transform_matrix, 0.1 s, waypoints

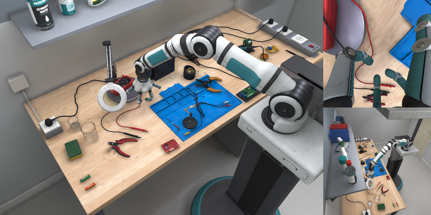R 263 -656 980, 4 -9 -99, 29 95 -8, 39, tips 0 -28 132, 113 -36 129, 16 23 132, -16 22 132, -107 -35 134. Camera 811 258 2098, -40 -53 -75, -80 60 -1
matrix: -0.956 0.292 0.036 0.263 0.288 0.953 -0.094 -0.656 -0.062 -0.079 -0.995 0.980; gripper: 0.039; thumb: 0.000 -0.028 0.132; index: 0.113 -0.036 0.129; middle: 0.016 0.023 0.132; ring: -0.016 0.022 0.132; little: -0.107 -0.035 0.134

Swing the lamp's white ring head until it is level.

matrix: -0.955 0.294 0.043 0.270 0.286 0.950 -0.127 -0.645 -0.078 -0.109 -0.991 0.960; middle: 0.016 0.022 0.132; ring: -0.017 0.022 0.133; little: -0.110 -0.036 0.132
